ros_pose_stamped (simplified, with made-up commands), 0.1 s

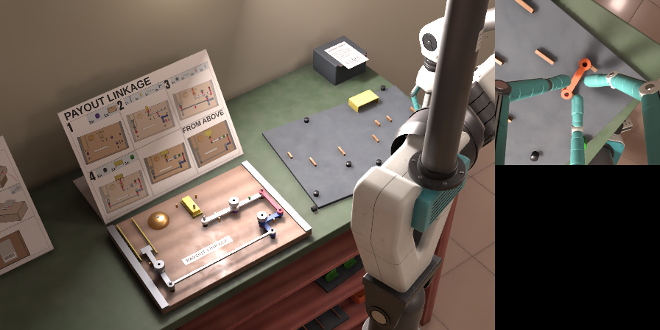R 288 -629 47, 0 0 -100, -96 28 0, 20, tips 0 -16 199, 14 8 199, -14 8 200. Base. Camera -371 800 1395, 49 -53 -70, -76 -65 -4
pose: {position: {x: 0.2877, y: -0.6289, z: 0.0467}, orientation: {x: 0.599, y: -0.801, z: 0.000, w: 0.002}}
gripper: {position: 0.0196}
thumb: {thumb_x: 0.0000, thumb_y: -0.0162, thumb_z: 0.1994}
index: {index_x: 0.0140, index_y: 0.0081, index_z: 0.1993}
middle: {middle_x: -0.0140, middle_y: 0.0083, middle_z: 0.1997}
base: {forward: 0.0000, left: 0.0000, turn_left: 0.000}

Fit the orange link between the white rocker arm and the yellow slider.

pose: {position: {x: 0.2876, y: -0.6292, z: 0.0302}, orientation: {x: 0.599, y: -0.801, z: 0.000, w: 0.002}}
gripper: {position: 0.0197}
thumb: {thumb_x: 0.0000, thumb_y: -0.0164, thumb_z: 0.1995}
index: {index_x: 0.0142, index_y: 0.0079, index_z: 0.2001}
middle: {middle_x: -0.0143, middle_y: 0.0085, middle_z: 0.1998}
